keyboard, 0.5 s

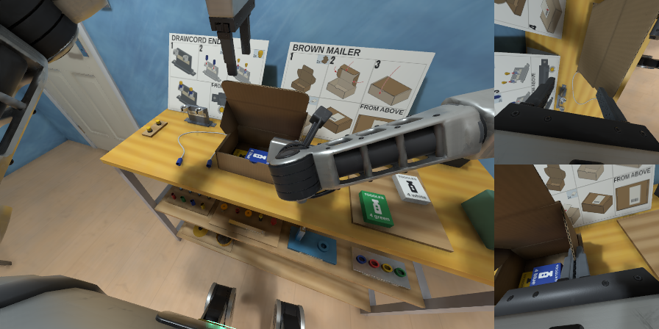R 131 280 328, 31 45 84, 94 0 -34, 2. L -18 114 440, 8 97 22, -33 23 -91, 79. Base. Head 12 47. Camera 399, 0 73 68, 100 0 0

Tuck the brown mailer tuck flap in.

R> x2 L> d45 f23 s38 k3 j1
